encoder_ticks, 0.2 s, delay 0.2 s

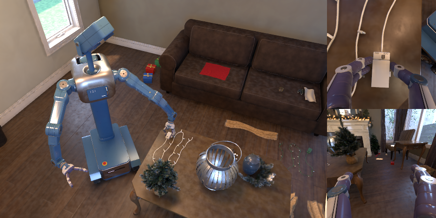R joints 68 25 64 122 -87 -83, 570 -298 685, 81 56 -16, 57 -82 3, 126, tips 0 -75 146, 12 74 147, -12 74 147. L joints 48 43 45 -95 47 111, 295 557 501, 24 -23 -94, -71 -70 -1, 38, tips 0 25 146, 12 -26 147, -12 -34 146. Torso joints 714. Camera 1674 -82 2342, -66 28 -70, 37 93 2
2822,2330,2782,3434,1062,1105,126,0,-75,146,12,74,147,-12,74,147,2593,2537,2556,970,2586,3307,38,0,25,146,12,-26,147,-12,-34,146,714

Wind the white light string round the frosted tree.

2824,2330,2784,3433,1062,1104,126,0,-75,146,12,74,147,-12,74,147,2583,2533,2540,962,2594,3325,17,0,3,137,12,-8,141,-12,-15,142,714
